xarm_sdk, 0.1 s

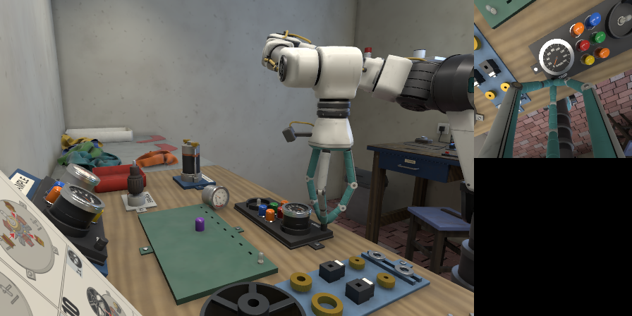R 410 -79 893, 0 0 -100, -74 -68 0, 0, tips 0 -5 200, 5 3 200, -5 3 200. Camera 746 386 1126, -30 -93 -20, -95 30 1
arm.set_servo_cartesian([409.7, -79.3, 893.4, 179.9, -0.2, -47.3])
arm.set_gripper_position(0)
arm.move_thumb(0.0, -4.8, 199.6)
arm.move_index(4.6, 3.2, 200.1)
arm.move_middle(-4.8, 3.2, 200.1)

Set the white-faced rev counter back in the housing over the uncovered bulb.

arm.set_servo_cartesian([409.8, -79.6, 896.4, 179.9, -0.2, -47.3])
arm.move_thumb(0.0, 2.6, 197.0)
arm.move_index(-4.7, -2.0, 196.4)
arm.move_middle(4.2, -2.1, 196.6)
